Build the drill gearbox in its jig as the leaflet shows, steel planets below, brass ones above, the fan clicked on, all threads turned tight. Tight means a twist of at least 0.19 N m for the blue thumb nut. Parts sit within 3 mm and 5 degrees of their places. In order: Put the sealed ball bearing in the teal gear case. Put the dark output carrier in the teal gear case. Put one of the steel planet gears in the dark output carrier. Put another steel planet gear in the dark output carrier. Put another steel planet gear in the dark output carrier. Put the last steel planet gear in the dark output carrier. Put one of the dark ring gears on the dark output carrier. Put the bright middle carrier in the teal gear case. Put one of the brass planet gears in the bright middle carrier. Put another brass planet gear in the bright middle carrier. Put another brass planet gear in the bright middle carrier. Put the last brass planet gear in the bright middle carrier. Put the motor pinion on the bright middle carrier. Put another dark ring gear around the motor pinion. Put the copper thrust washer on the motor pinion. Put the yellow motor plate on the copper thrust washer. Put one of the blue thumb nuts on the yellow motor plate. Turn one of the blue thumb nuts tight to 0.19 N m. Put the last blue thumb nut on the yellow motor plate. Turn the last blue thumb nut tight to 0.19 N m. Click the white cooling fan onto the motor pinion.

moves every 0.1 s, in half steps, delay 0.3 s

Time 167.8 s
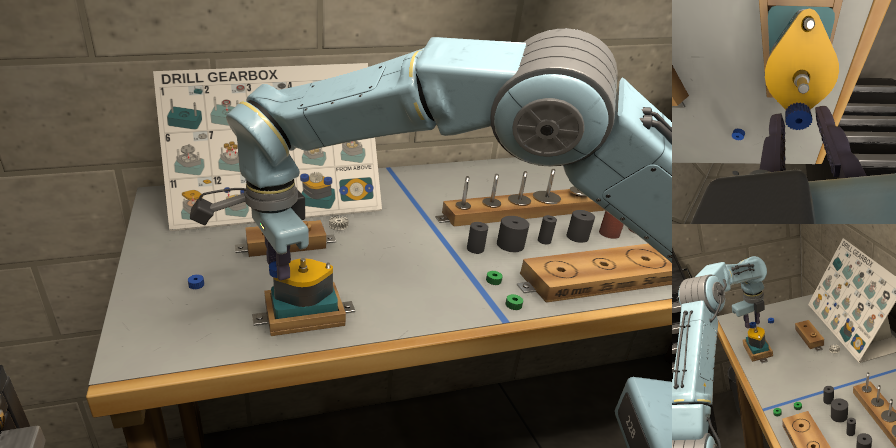C530 R476604401499600500553500415030e547534366

R499500486500388500500
R503500486500388500500
R505500486500388500500
R507500488500390500500
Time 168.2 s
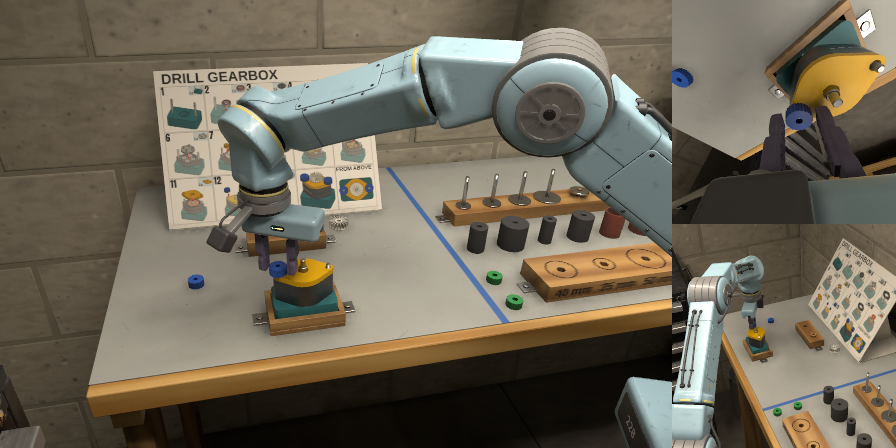C530 R475604399500600500599500485030e548533370

R509500491502388500500
R511500493502388500500e516490527
R512500495500390500500
R514500499500390500500
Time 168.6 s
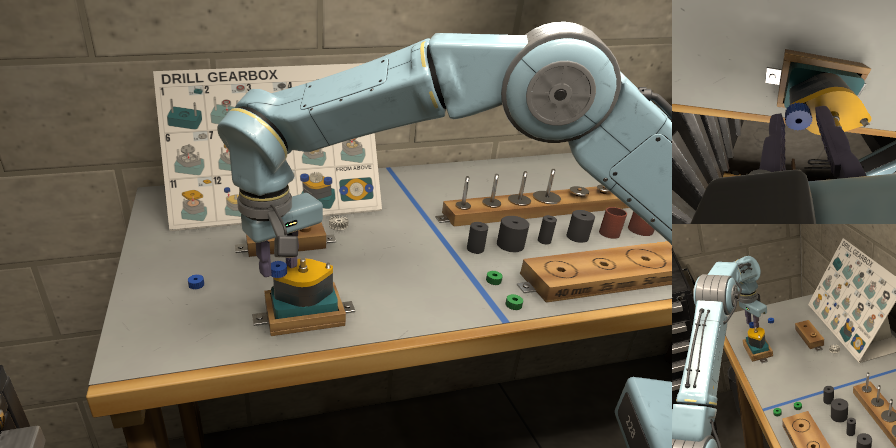C530 R476604396500600500576500565030e551532374

R514500499500390500500
R514500503500392500500
R512500507500394500500
R510500507500392500500
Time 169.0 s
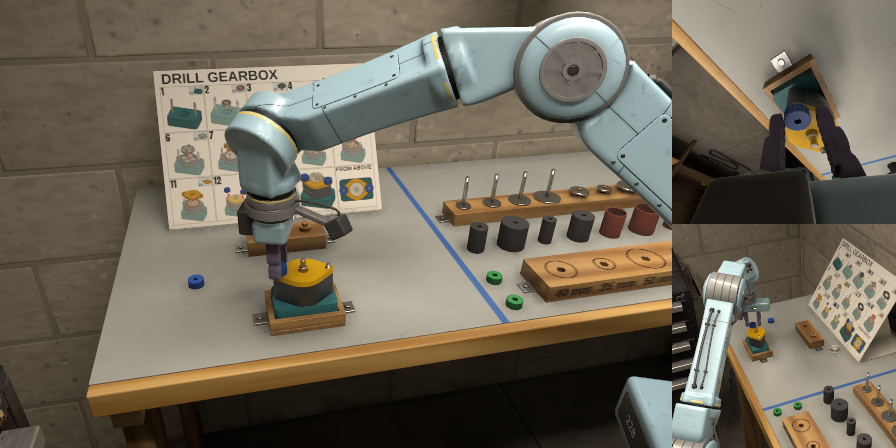C530 R478605395500600500502500600030e554530380

R509500509500396500500
R507500513500398500500
R505500512500398500500
R501500512500398500500
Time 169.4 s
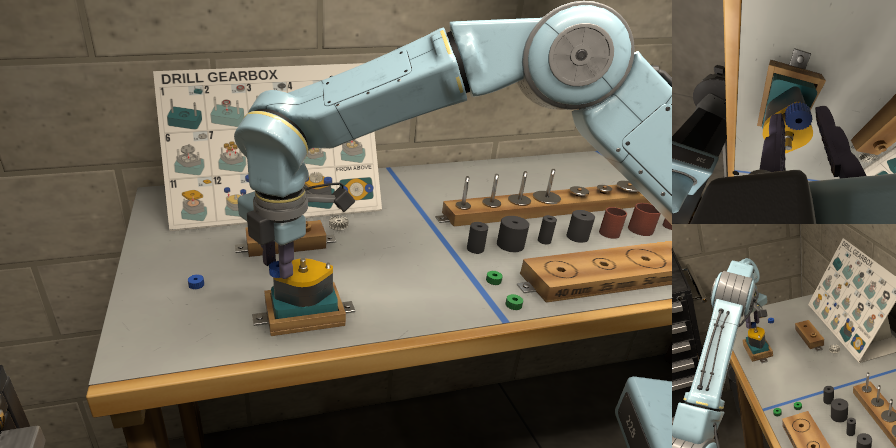C530 R481604396500600501428500569030e558529385

R499500512500408500500
R497500508500434500500
R496500502500462500470
R496500502500484500500
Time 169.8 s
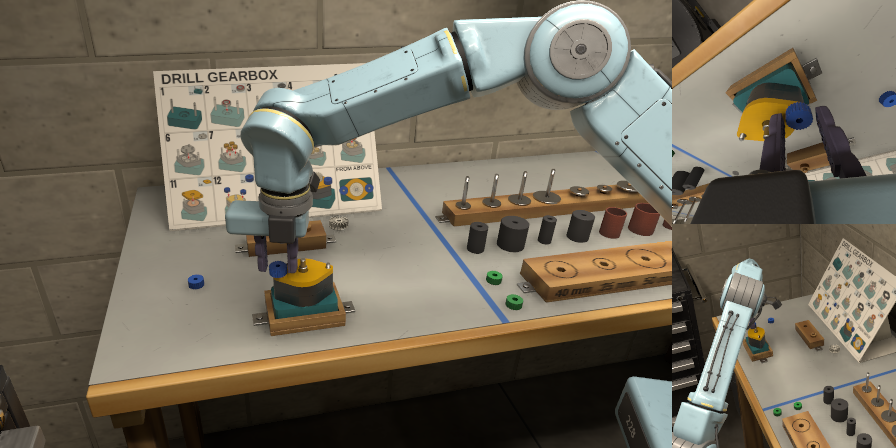C530 R482604398500600501400500498030e560530391

hold
hold
hold
hold
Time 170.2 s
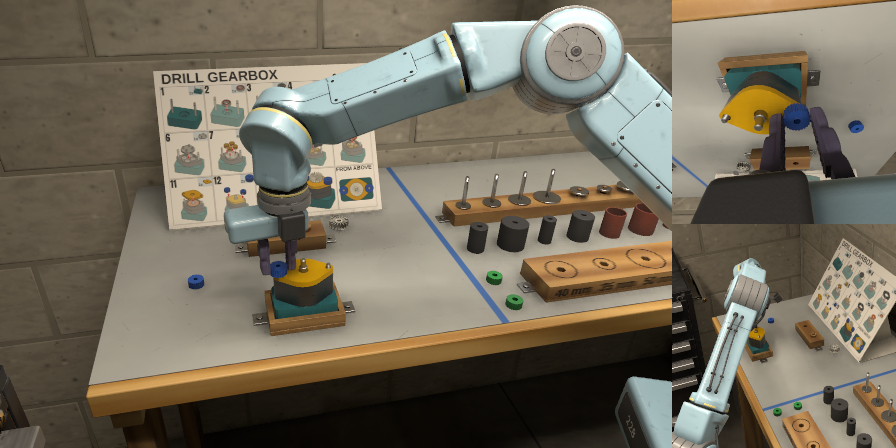C530 R481604399500600501407500464024e559532393

R500500496500544500500e500498498
R501500492500588500500
R499500490500604500500
R497500490500604500500
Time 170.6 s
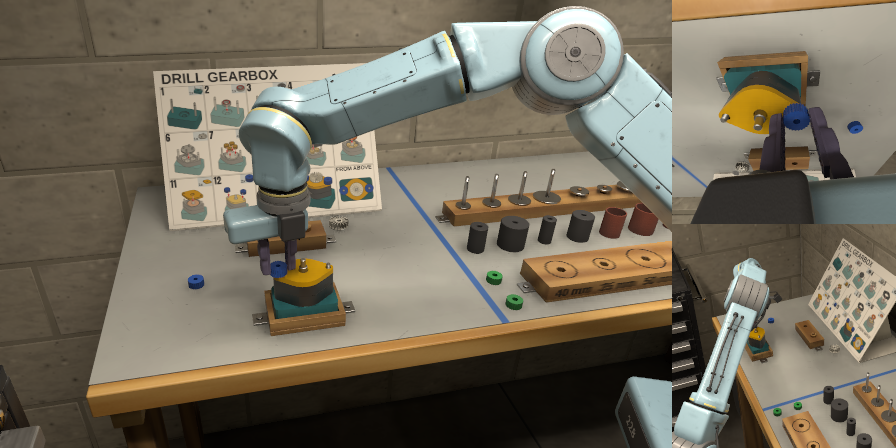C530 R481604399500600501405500468024e559532393

R497500492500604500500
R495500492500604500500
R492500493500604500500
R492500495500606500500
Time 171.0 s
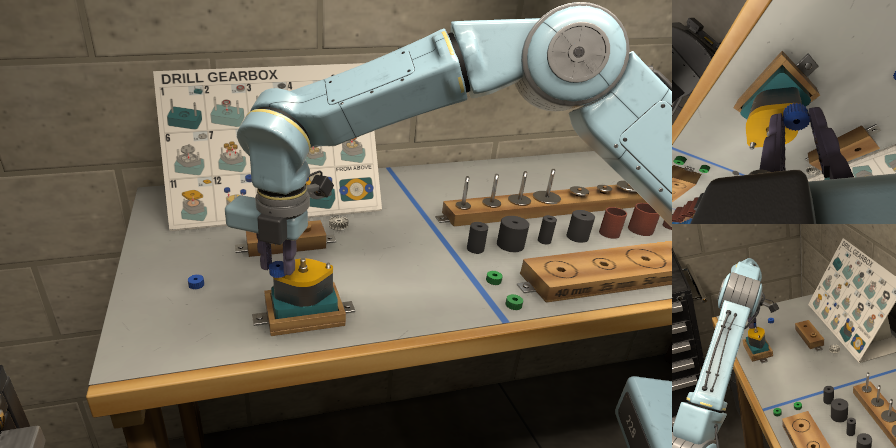C530 R481604397500600500410500543024e558530389

R490500495500608500500
R490500497500610498500
R490500499500610498500
R490500501500608500500
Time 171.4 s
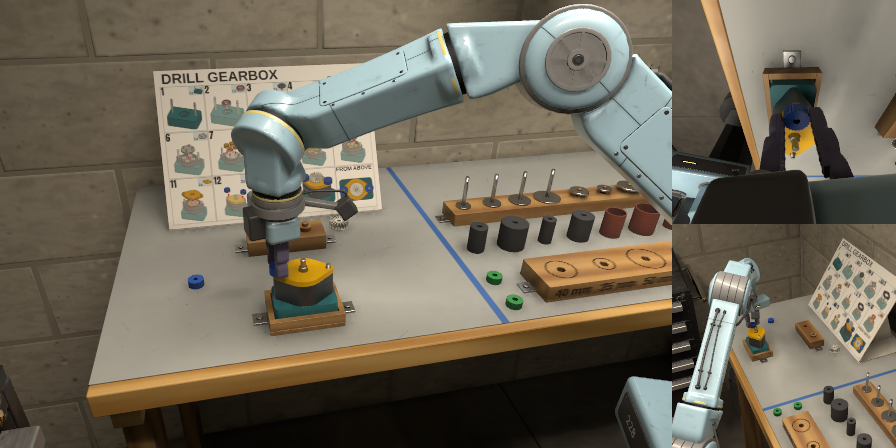C530 R479604396499600500469500595024e556529383

R492500503500608500500e487508483
R494500506500610500500
R493500508500614500500
R495500510500614500500
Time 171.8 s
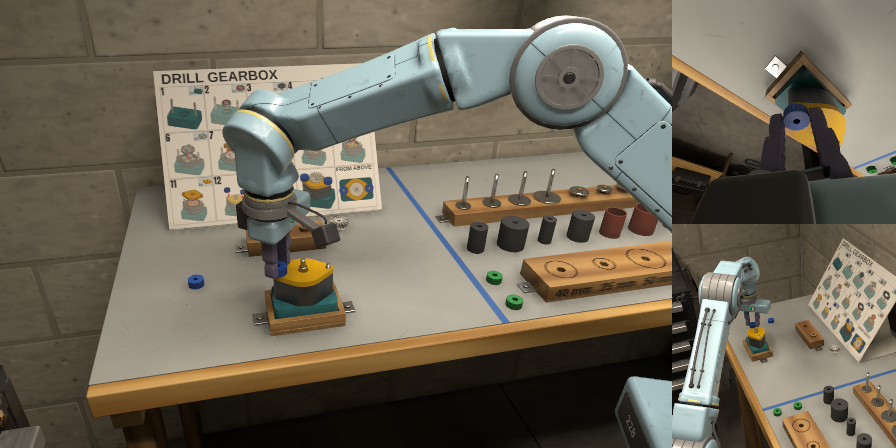C530 R477604396500600500549500587024e553530377

R497500510498608500500
R499500508498592500500
R502500506500574500500
R502500506500568500500
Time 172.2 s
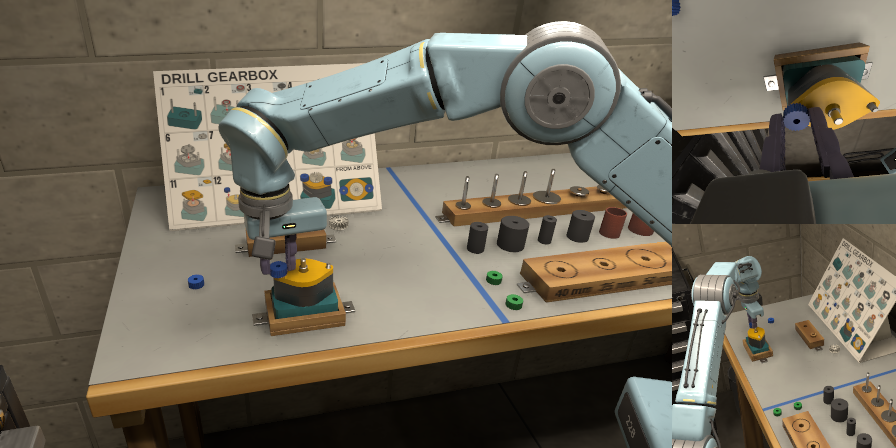C530 R475604398500600500598500519024e550532372

R502500506500566500500
R504500506500566500500
R504500504500566500500
R504500504500568500500
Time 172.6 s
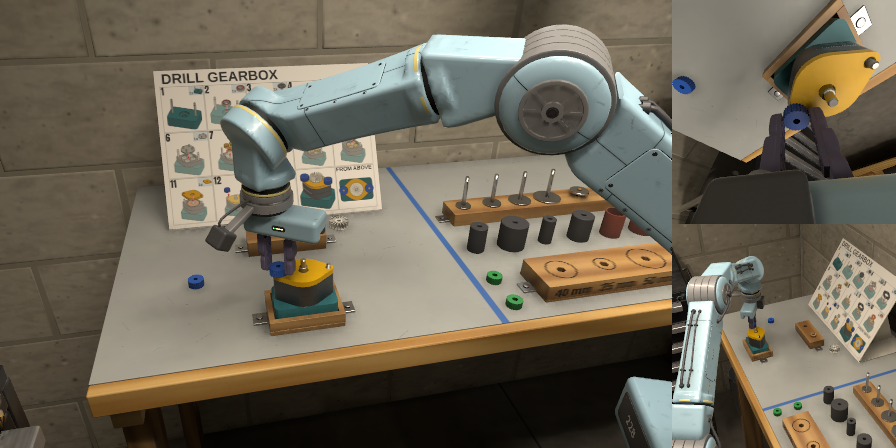C530 R476604400500600500593501463024e549533369

R506500504500568500500
R506500504500568500500
R508500505500566500500
R508500503500566500500e499498490
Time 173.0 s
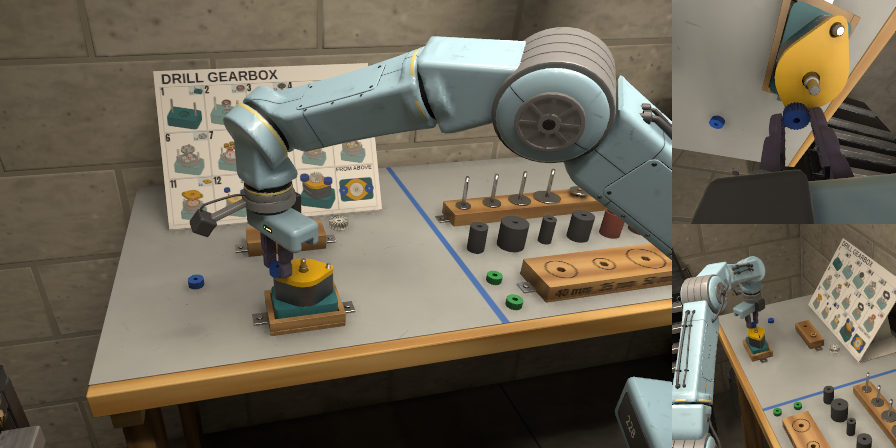C530 R476604401500600500563500422024e547533366

R508500501500568500500
R508500501500568500500
R506500498500564500500
R506502498500552500500
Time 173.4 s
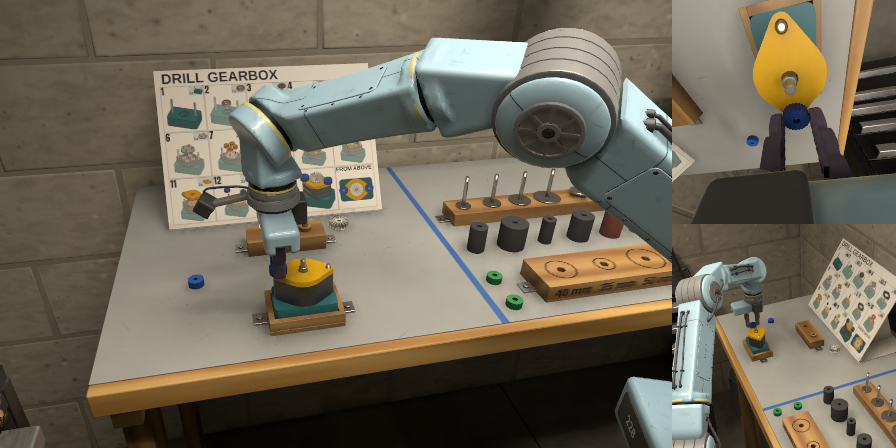C530 R478604401500600500518500402024e547533363

R504502498500536500500
hold
R500500500500506500500
hold
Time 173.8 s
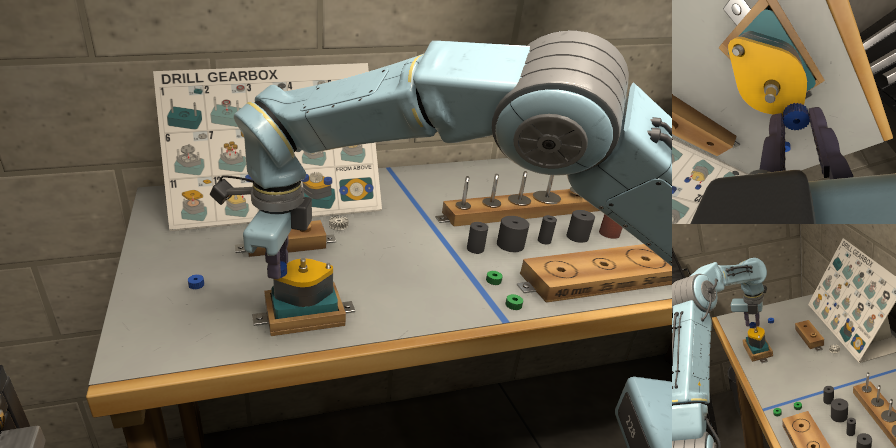C530 R479604401500600500475500403024e546533359

hold
hold
hold
hold
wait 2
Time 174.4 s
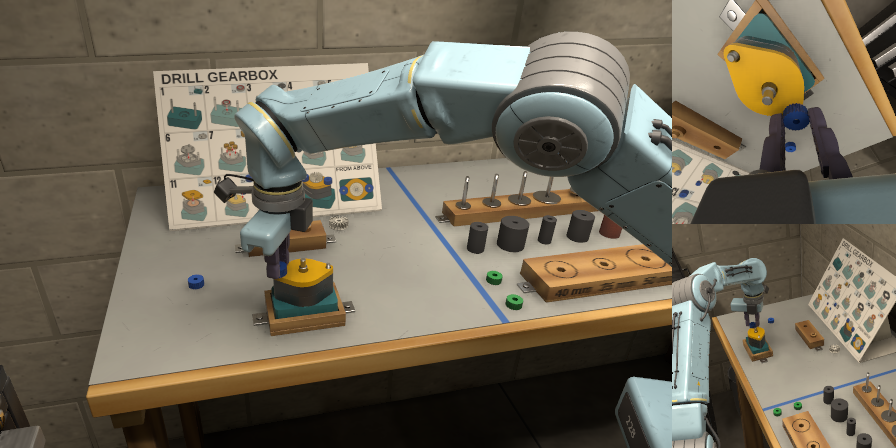C530 R479605401500600500470500404023e546533359

hold
hold
R500500500500508500500
R500500500500516500500
R500500500500498500500
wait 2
